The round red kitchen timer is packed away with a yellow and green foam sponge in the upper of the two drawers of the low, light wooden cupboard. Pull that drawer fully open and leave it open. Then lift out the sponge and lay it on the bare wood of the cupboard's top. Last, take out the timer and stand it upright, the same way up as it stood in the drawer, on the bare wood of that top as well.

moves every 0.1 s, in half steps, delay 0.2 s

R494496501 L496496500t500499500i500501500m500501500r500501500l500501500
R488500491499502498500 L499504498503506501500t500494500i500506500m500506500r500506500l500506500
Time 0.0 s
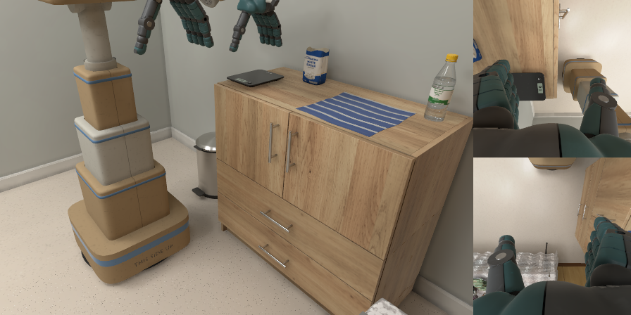C529 R455543494500600500576500565156t500404681i543593684m514593684r486593684l457593684e384506529 L514561585500600500424500435157t500597680i543407683m514407683r486407683l457407683e469522651

R481504474500504496500 L504516495505516502500t500488500i500512500m500512500r500512500l500512500
R472510456500506496500 L510530485506530503500t500488500i500512500m500512500r500512500l500512500
R466512446500508496500 L513540474506542503500t500490500i500511500m500511500r500511500l500511500
R462514443499508494500 L511540462508548502500t500490499i500511500m500511500r500511500l500511500
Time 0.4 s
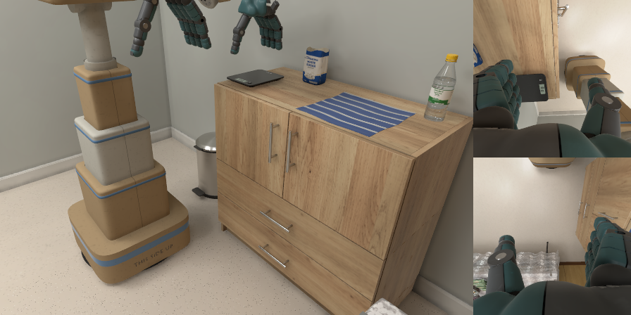C529 R453544491502600500577499563156t500404681i543593684m514593684r486593684l457593684e382507527 L515564585499600502418501443148t500589681i543415684m514415684r486415684l457415684e469522649

R459512442499508494500 L507534451510554501500t500490500i500511500m500511500r500511500l500511500
R456510444499508494500 L502522444513556502500t500490500i500511500m500511500r500511500l500511500
R455510447497508495500 L499510444514556501500t500490500i500511500m500511500r500511500l500511500
R456508449497506495500 L496504447515556503500t500490500i500511500m500511500r500511500l500511500
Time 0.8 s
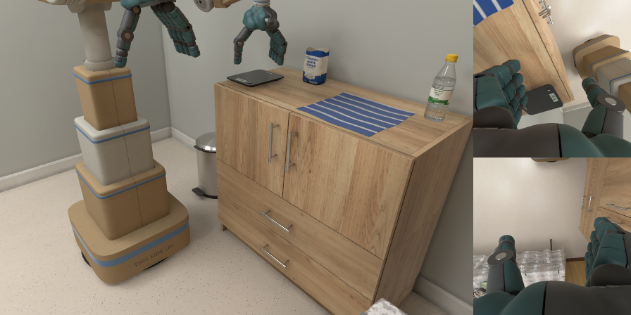C529 R445548477506600499581496559156t500404681i543593684m514593684r486593684l457593684e375511520 L518573575498599510403500477123t500577681i543429684m514429684r486429684l457429684e467524634

R454508450498506496500 L495502453518554504500t500490500i500511500m500511500r500511500l500511500
R453506448498508496500 L495500457518554504500t500490500i500511500m500511500r500511500l500511500
R452506449498508496500 L496498459518554504500t500490500i500511500m500511500r500511500l500511500
R451504452495506496500 L495498462518554504500t500490500i500512500m500512500r500512500l500512500
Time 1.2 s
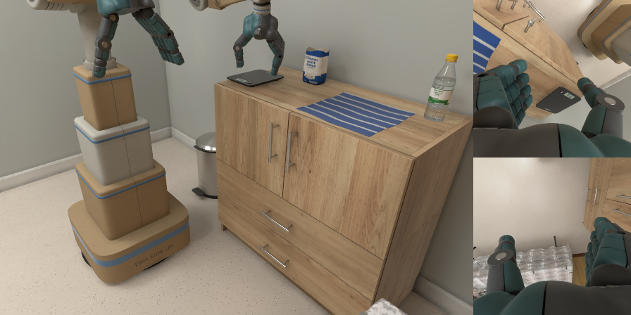C529 R436551465510599497584494554156t500404681i543593684m514593684r486593684l457593684e366514514 L519575564501597523402496519099t500567681i543442684m514442684r486442684l457442684e464522615

R449504453495506496500 L493498463518554504500t500490500i500512500m500512500r500512500l500512500
R447504454495506496500 L494498464519554506500t500490500i500512500m500512500r500512500l500512500
R445502453495506496500 L495498466521554505500t500489500i500512500m500512500r500512500l500512500
R446500454496506497500 L494500469519554506500t500489499i500513499m500513499r500513499l500513499
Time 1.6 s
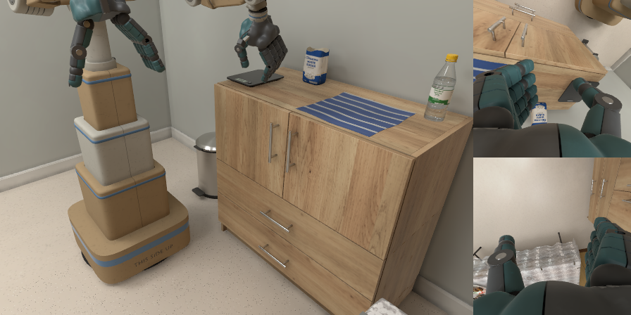C529 R426552454513599494586492550156t500404681i543593684m514593684r486593684l457593684e357516508 L518576556508593535418486556075t500557681i543456684m514456684r486456684l457456684e461517600

R447498456496506497500 L493500470517552507500t500489499i500512499m500512499r500512499l500512499
R444498460495506498500 L495498471517552507500t500488500i500506500m500506500r500506500l500506500
R444496460494506497500 L496498472517554507500t500488500i500505500m500505500r500505500l500505500
R450496466495504498500 L495498473517554507500t500488500
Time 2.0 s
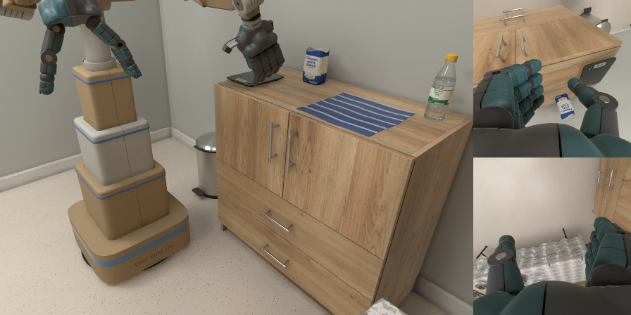C529 R414553444515598490588491546156t500404681i543593684m514593684r486593684l457593684e347517503 L518577548520588543448472580050t500546680i543470683m514470683r486470683l457470683e457511589

R459496475495504498500 L495498473517554507500t500496500i500501500m500501500r500501500l500501500
R476496486 L495498471515556506500t500493498i500504499m500504499r500504499l500504499
R491496496 L496498472515556506500t500497500i500501500m500501500r500501500l500501500
L495498473515554508500t500495500
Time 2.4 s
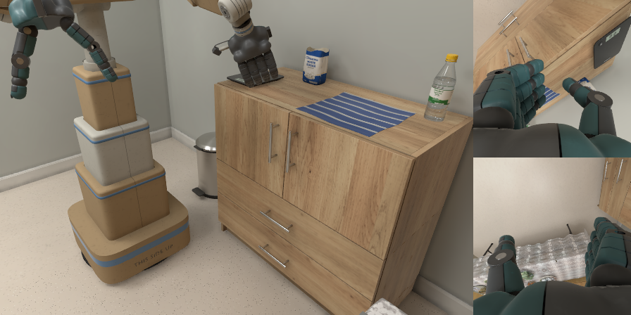C529 R404553436516598486590491544156t500404681i543593684m514593684r486593684l457593684e337518500 L519577540534583545486458589037t500536681i543473683m514473683r486473683l457473683e452508582

L495498471515554506500t500496500i500499500m500499500r500499500l500499500
L497498470513554507500t500495499i500501500m500501500r500501500l500501500
L494498469513554507500t500489497i500504499m500504499r500504499l500504499
L496494468514554504500t500498500i500501500m500501500r500501500l500501500
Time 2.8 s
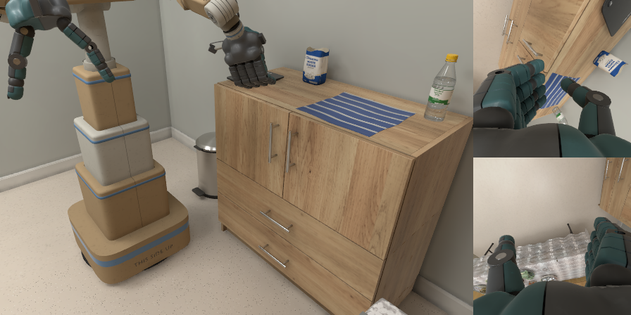C529 R404553435516598486590491544156t500404681i543593684m514593684r486593684l457593684e336518499 L518578532547580537525448582031t500531680i543474683m514474683r486474683l457474683e447511580

L497498470512550505500t500501501i500498501m500498501r500498501l500498501
L498498476509538504500i500497501m500497501r500497501l500497501
L499496485506528503500
L499496494503516501500i500499500m500499500r500499500l500499500
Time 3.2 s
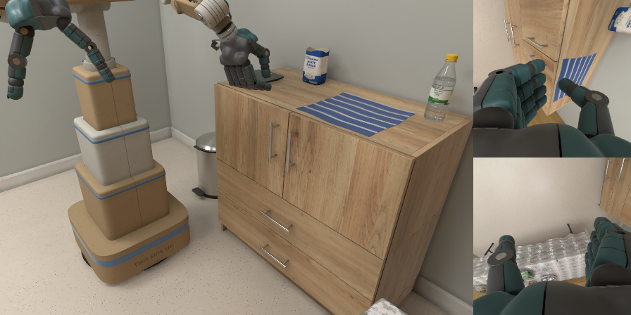C529 R404553435516598486590492544156t500404681i543593684m514593684r486593684l457593684e336518499 L518578524556579525555442560027t500528680i543475683m514475683r486475683l457475683e442515581

L499496503500506500500
hold
L498496505500500500500
hold
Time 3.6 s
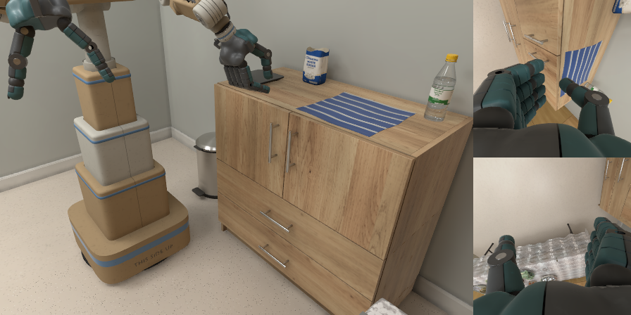C529 R404553435516598486590492544156t500404681i543593684m514593684r486593684l457593684e337518499 L518578522557579522561441553030t500529680i543474684m514474684r486474684l457474684e441516582

hold
hold
hold
R498492505
R498492508
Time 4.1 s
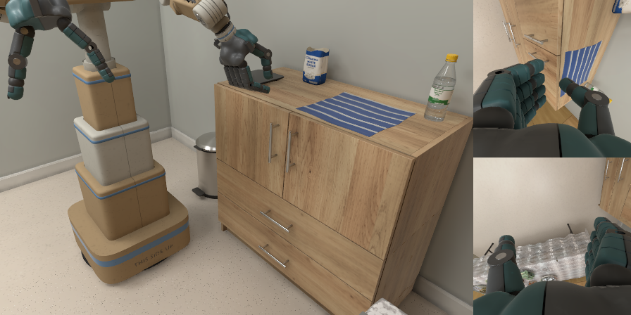C529 R404553435516598486590492544156t500404681i543593684m514593684r486593684l457593684e336518499 L518578522557579522561441553030t500529680i543474684m514474684r486474684l457474684e441516582

hold
R500496504
hold
hold
R500498504 L498500505
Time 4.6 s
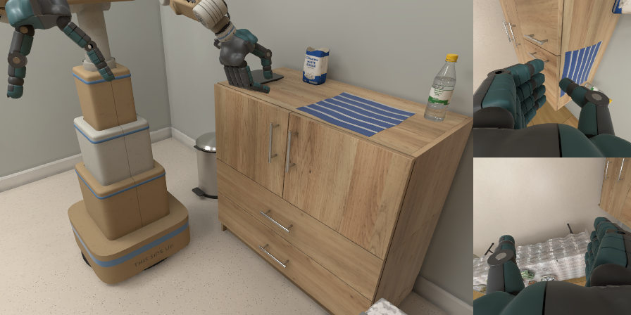C529 R404552436516598486590492544156t500404681i543593684m514593684r486593684l457593684e336518499 L518578522557579522561441553030t500529680i543474684m514474684r486474684l457474684e441516582

R500506504e511500496 L497506506e508492486
R499516503e511512494 L497514506e508504489
R499524503e511520494 L498524505e509512488
R499530503e511526494 L500530504e508518486
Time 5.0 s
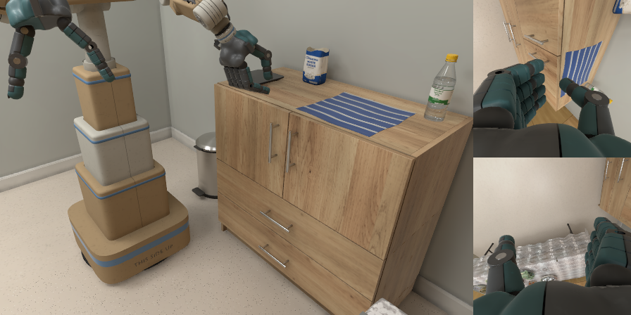C529 R404553436516598486590492544156t500404681i543593684m514593684r486593684l457593684e336519499 L518579522557579522561441553030t500529680i543474684m514474684r486474684l457474684e441517582

R500538504e511532496 L498538505e508522486
R500546504e511536499 L498546505e508520486
R500542504e511534499 L498542505e508520486
R498536505e510532497 L498536505e508520486
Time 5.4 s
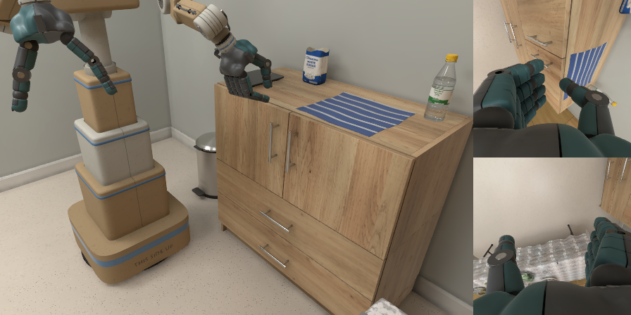C529 R404561436516598486590492544156t500404681i543593684m514593684r486593684l457593684e336526499 L518587522557579522561441553030t500529680i543474684m514474684r486474684l457474684e441524582

R497534504e511530494 L498534505e508520486
R499536503e511530494 L498536505e508522486
R499534503e511532494 L498534505e508524489
R500534504e511532496 L498534505e508524489
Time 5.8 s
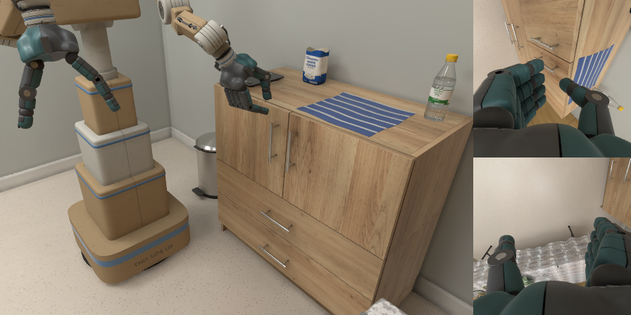C529 R404571436516598486590492544156t500404681i543593684m514593684r486593684l457593684e336535500 L518597522557579522561441553030t500529680i543474684m514474684r486474684l457474684e442532581

R500534504e511532496 L498534505e508522489
R500536504e511532496 L498536505e508522486
R499536503e511532494 L498534505e508524486
R499534503e511532494 L498534505e508526489
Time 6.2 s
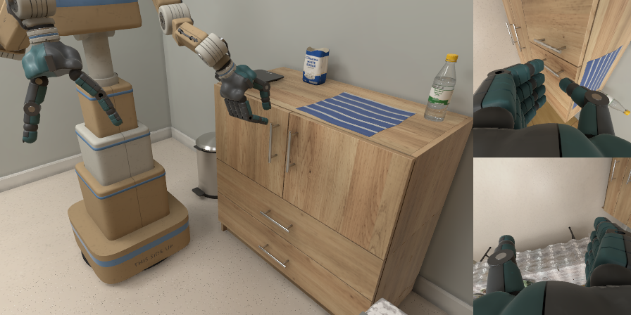C529 R404580436516598486590492544156t500404681i543593684m514593684r486593684l457593684e336544500 L518606522557579522561441553030t500529680i543474684m514474684r486474684l457474684e442541581

R499536503e511532494 L498536505e508524489
R500534504e511532496 L498536505e508522489
R500534504e511532496 L498534505e508522489
R500532504e511532494 L498532505e508524489
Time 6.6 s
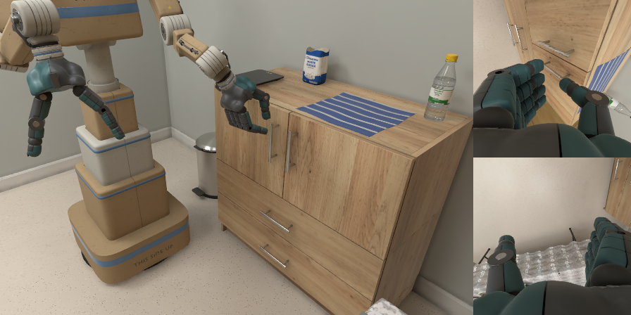C529 R404589436516598486590492544156t500404681i543593684m514593684r486593684l457593684e336553499 L518614522557579522561441553030t500529680i543474684m514474684r486474684l457474684e442551581

R499534503e511532494 L498534505e508524489
R499534503e511532494 L497534504e508524489
R499534503e511532494 L497534504e508526489
R500534504e511534494 L497534504e508526489
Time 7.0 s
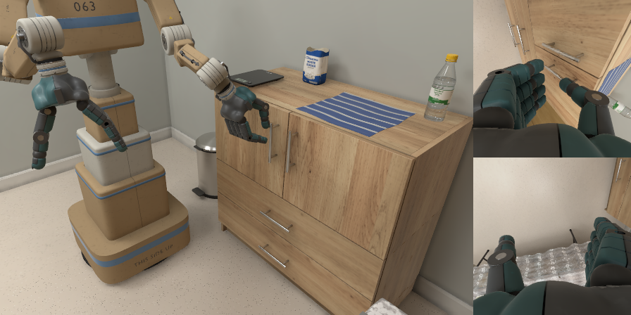C529 R404597436516598486590492544156t500404681i543593684m514593684r486593684l457593684e336562499 L518623522557579522561441553030t500529680i543474684m514474684r486474684l457474684e442559581

R500534504e511534494 L498534505e508528489
R500534504e511534494 L498534505e508528489
R499536503e509534495 L498538505e508528489
R499536503e509534495 L498536505e508528489
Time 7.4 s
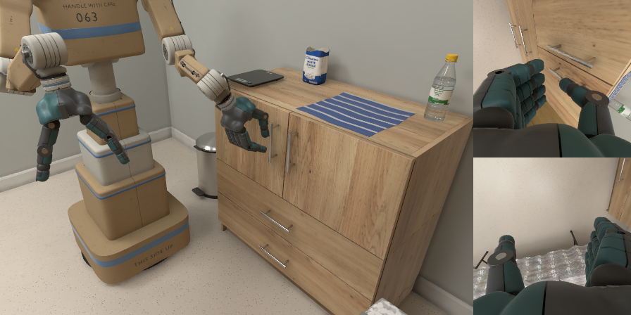C529 R404607436516598486590492544156t500404681i543593684m514593684r486593684l457593684e336573499 L518632522557579522561441553030t500529680i543474684m514474684r486474684l457474684e442571582

R499534503e509534495 L500534504e508528489
R499532503e510534493 L499532503e508530489
R499526503e511532492 L497526504e507534492
R499516503e511524492 L497516504e507526492
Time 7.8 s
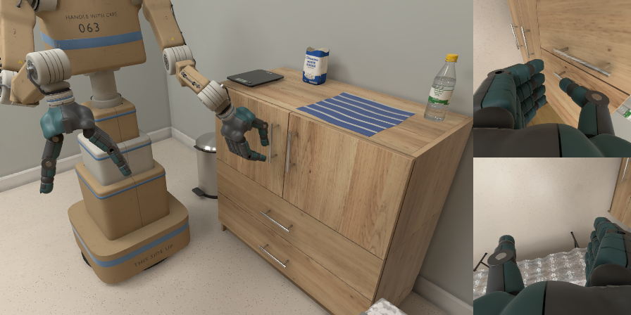C529 R404615436516598486590492544156t500404681i543593684m514593684r486593684l457593684e336580499 L518640522557579522561441553030t500529680i543474684m514474684r486474684l457474684e442578582

R499506503e511510494 L500508504e509508491
hold
hold
hold
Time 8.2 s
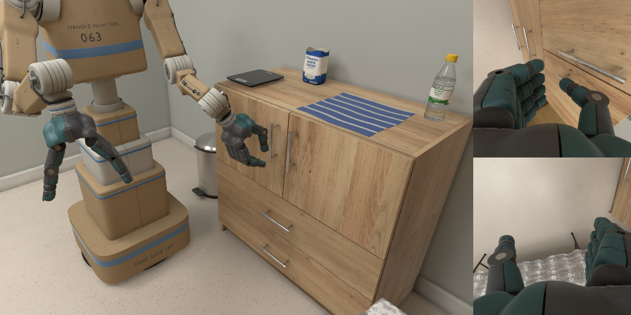C529 R404619436516598486589492544156t500404681i543593684m514593684r486593684l457593684e336586498 L518645522557579522561441553030t500529680i543474684m514474684r486474684l457474684e442586582

L497498504
hold
R500498504
R500504504 L498504505
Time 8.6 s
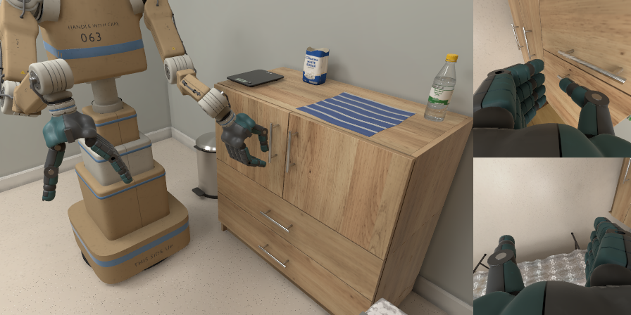C529 R404619436516598486590492544156t500404681i543593684m514593684r486593684l457593684e336586498 L518645522557579522561441553030t500529680i543474684m514474684r486474684l457474684e442586582

R499512503e510510497 L498514505e508504489
R499522503e511522494 L498522505e509518491
R499530503e509530495 L499530503e509528491
R501534502500500500500e509534495 L499536503e508530489
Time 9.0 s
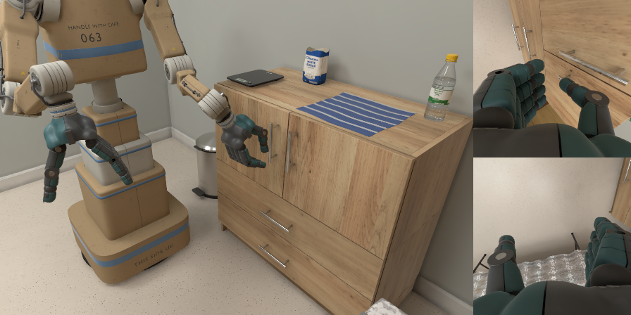C529 R404622436516598486590492544156t500404681i543593684m514593684r486593684l457593684e336589498 L518648522557579522561441553030t500529680i543474684m514474684r486474684l457474684e442589582

R499544503e508540498 L498544505e508532489
R499548503e508540498 L498548505e508532489
R499542503e508540498 L499542503500500500500e508530489
R500536504e509538495 L499534503e509532491
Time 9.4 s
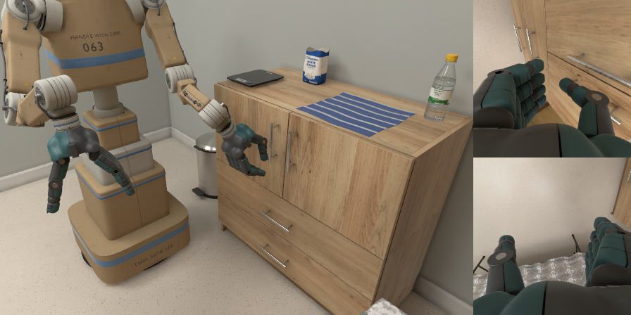C529 R404630436516598486590492544156t500404681i543593684m514593684r486593684l457593684e336596498 L518656522557579522561441553030t500529680i543474684m514474684r486474684l457474684e442596582

R499534503e508538493 L499534503e507534492
R499536503e508538493 L498538505e507536492
R499534503e508538493 L498536505e507536492
R499536503e509538495 L499536503e507536492
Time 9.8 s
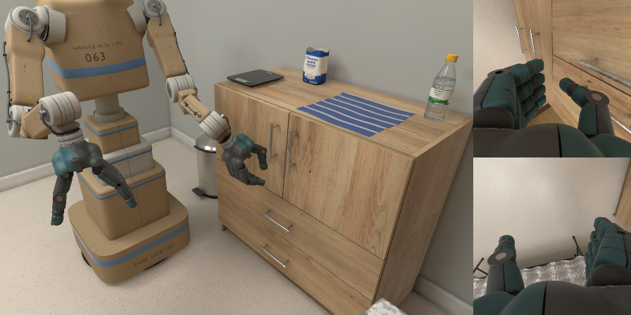C529 R404640436516598486590492544156t500404681i543593684m514593684r486593684l457593684e336606497 L518666522557579522561441553030t500529680i543474684m514474684r486474684l457474684e442606582

R499536503e508538493 L499536503e507536492
R500536504e508538493 L499536503e507536492
R502532504e510538493 L499534503e507536492
R499536503e508538493 L500536504e507538492
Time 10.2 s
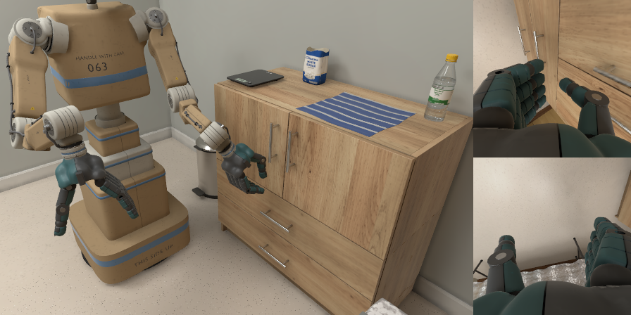C529 R403649436516598486590492544156t500404681i543593684m514593684r486593684l457593684e335616497 L518675522557579522561441553030t500529680i543474684m514474684r486474684l457474684e442617582

R499538503e508538493 L500538504e508538493
R499536503e508538493 L499536503e507538492
R501536502500500500500e508538493 L499536503e507538492
R499534503e508538493 L499536503e507538492
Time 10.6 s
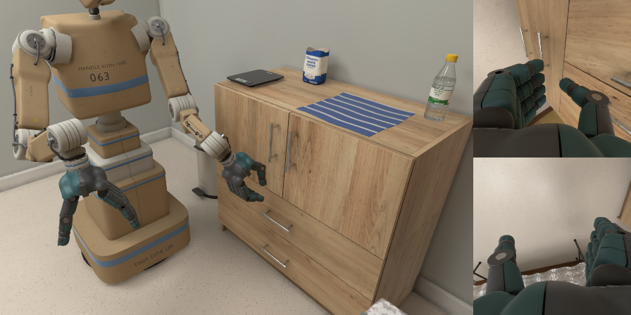C529 R403658436516598487590492544156t500404681i543593684m514593684r486593684l457593684e335625496 L518684522557579522561441553030t500529680i543474684m514474684r486474684l457474684e442627582

R499532503e507538492 L499534503e507538492
R499534503e507538492 L499534503e507540492
R499536503e507540492 L499534503e508540493
R501534502e507540492 L499534503e508540493
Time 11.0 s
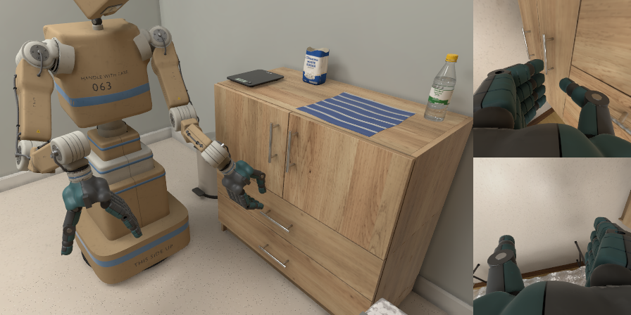C529 R404666436516598487590492544156t500404681i543593684m514593684r486593684l457593684e335634495 L518692522557579522561441553030t500529680i543474684m514474684r486474684l457474684e442637582

R501534502e507540492 L499536503e507540492
R499536503e507540492 L501536502e507540492
R499536503e507542492 L501536502e508542493
R500534500e506542490 L499534503e508542493
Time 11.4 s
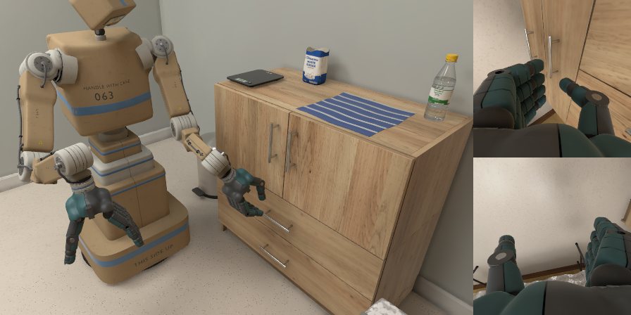C529 R404676436516598487590492544156t500404681i543593684m514593684r486593684l457593684e334647493 L518702522557579522561441553030t500529680i543474684m514474684r486474684l457474684e442651582

R498532501e506540490 L499534503e508544493
R499526503e505540488 L501528502e508542493
R501518502e507534487 L501520502e508540493
R501510502e509522491 L500510500e507524492
